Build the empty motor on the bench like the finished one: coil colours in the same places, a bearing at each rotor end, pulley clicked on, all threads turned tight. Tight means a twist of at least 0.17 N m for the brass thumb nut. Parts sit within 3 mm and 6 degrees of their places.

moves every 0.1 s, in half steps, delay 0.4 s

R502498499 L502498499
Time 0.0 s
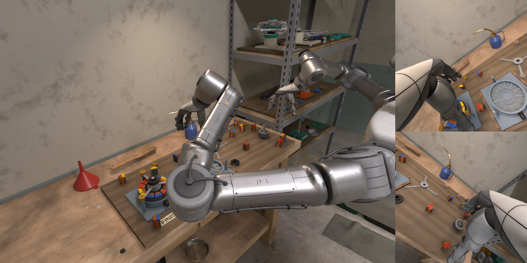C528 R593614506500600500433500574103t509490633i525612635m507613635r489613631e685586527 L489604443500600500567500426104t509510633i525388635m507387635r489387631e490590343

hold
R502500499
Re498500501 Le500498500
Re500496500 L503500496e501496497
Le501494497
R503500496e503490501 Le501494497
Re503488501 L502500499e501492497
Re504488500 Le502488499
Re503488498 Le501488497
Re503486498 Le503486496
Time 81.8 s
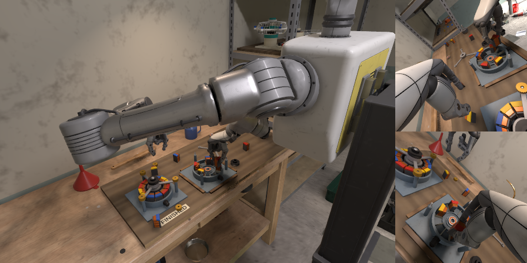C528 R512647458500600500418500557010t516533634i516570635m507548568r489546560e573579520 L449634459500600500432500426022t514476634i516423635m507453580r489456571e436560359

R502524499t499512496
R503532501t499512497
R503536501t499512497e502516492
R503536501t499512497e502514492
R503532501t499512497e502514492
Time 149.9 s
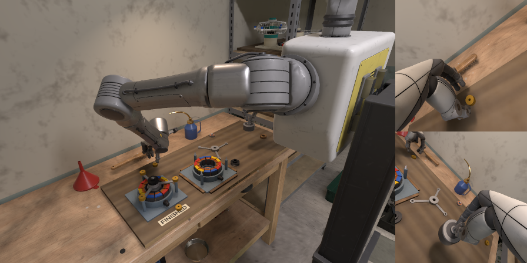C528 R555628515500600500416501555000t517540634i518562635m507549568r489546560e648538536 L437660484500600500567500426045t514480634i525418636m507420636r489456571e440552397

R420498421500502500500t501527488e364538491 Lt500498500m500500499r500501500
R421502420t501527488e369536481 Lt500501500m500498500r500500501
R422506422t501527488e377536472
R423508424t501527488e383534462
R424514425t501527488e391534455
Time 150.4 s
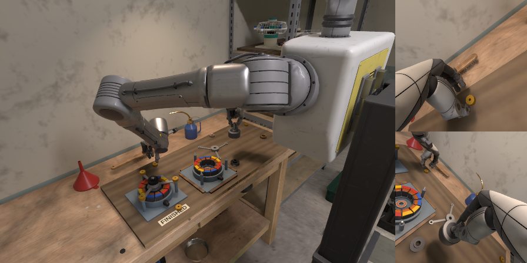C528 R533626495500600500416500555000t517540633i518562635m507549568r489546560e616549540 L437660484500600500567500426037t514476634i525422635m507423635r489457571e440552397

R428522428t501527488e402536451
R441528439t501527488e424536453
R460530456t501527488e452534463
R479522475t501527488e473520476
R495508491t501527488e491506491
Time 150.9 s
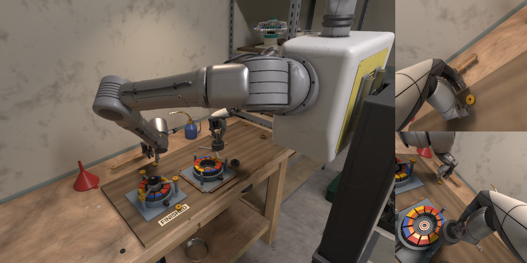C528 R512630475501600500417501556000t517540633i518562635m507549568r489546560e582560532 L436660483500600500567500426039t514477634i525422635m507422635r489457572e440552397

Rt501527488
Rt501527488
Rt501527488
Rt501527488
Rt501527488
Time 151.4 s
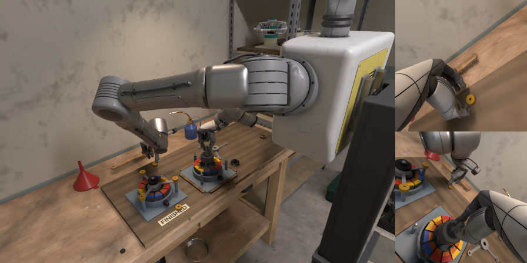C528 R501637464501600500417500556000t517540633i518562635m507549568r489546560e569567523 L436660483500600500567500426039t514477634i525422635m507422635r489457572e440552397

R505494502t501527488 L504496500
R506494503t501527488
Rt501527488
Rt501527488 L504498500
Rt501527488
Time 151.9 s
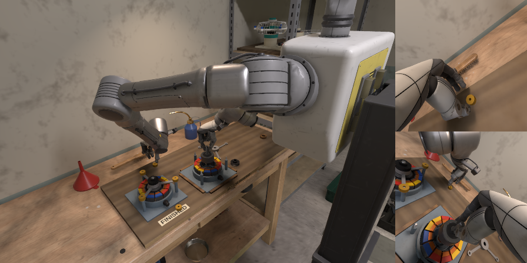C528 R501637465500600500417500556000t517540633i518562635m507549568r489546560e570567523 L436660483500600500567500426039t514477634i525422635m507422635r489457572e440552397

R503496498t501527488
R503502498499500503500t501527488
R503510498498500505500t501527488
R504520500t501527488
R504526500t501527488
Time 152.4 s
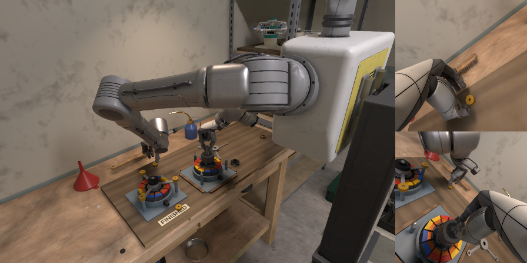C528 R502637465500600500417500556000t517540633i518562635m507549568r489546560e570567524 L437660484500600500567500426039t514477634i525422635m507422635r489457572e440552397

R502526499t501527488e502516495
R502522499t501527488e503512496
R503512501t501527488e501506497
R504504500t501527488e502502499
R503500498t501527488
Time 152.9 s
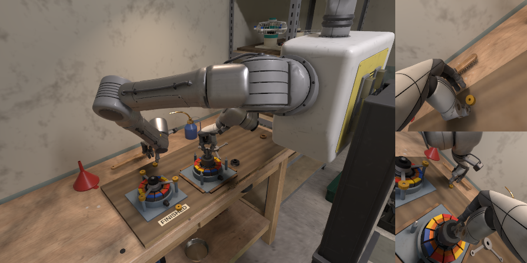C528 R502642465498600499417499556000t517540633i518562635m507549568r489546560e572571523 L437660484500600500567500426039t514477634i525422635m507422635r489457572e440552397

Rt501527488
Rt501527488
Rt501527488
Rt501527488
R504496503t501527488
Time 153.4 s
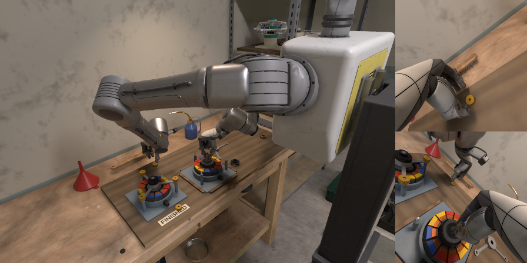C528 R502647465498600499417499556000t517540633i518562635m507549568r489546560e572574522 L437660484500600500567500426039t514477634i525422635m507422635r489457572e440552397

R505498504t501527488
R504500503t501527488
R504502500t501527488
R503504498t501527488
R503504498t501527488i505472486
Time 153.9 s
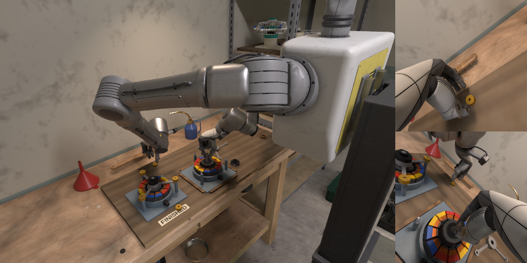C528 R502647465498600499417499556000t517540633i518562635m507549568r489546560e572574522 L437660484500600500567500426039t514477634i525422635m507422635r489457572e440552397

R503506501t501527488
R503506501t501527488i505472486e499502498
Rt501527488e499500498
Rt501527488
Rt501527488
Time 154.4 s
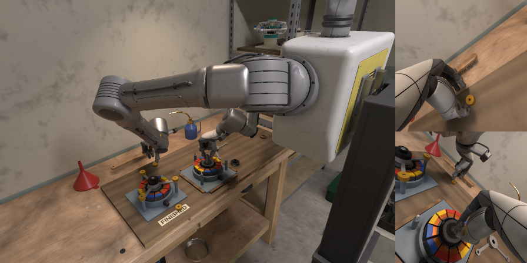C528 R502650465498600499417499556000t517540634i518562635m507549568r489546560e573575522 L437660484500600500567500426039t514477634i525422635m507422635r489457572e440552397

Rt501527488
R503504501t501521492i504478491
Rt500507498i501492498
R504504500t500499500i501500500
Ri500501500
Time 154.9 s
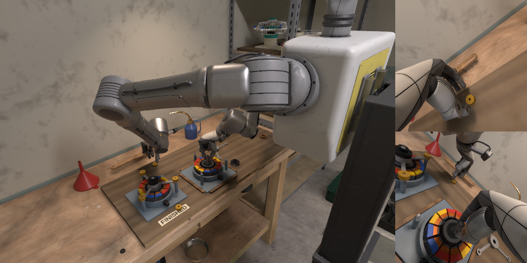C528 R502650465498600499417499556000t517540633i518562635m507549567r489546560e573576521 L437660483500600500567500426039t514477634i525422635m507422635r489457572e440552397

hold
Rt500500499i500501500
Rt500498500i500503500
Rt499493500i499508500m500499503r500499503
Rt498489500i499510500m500499505r500499506
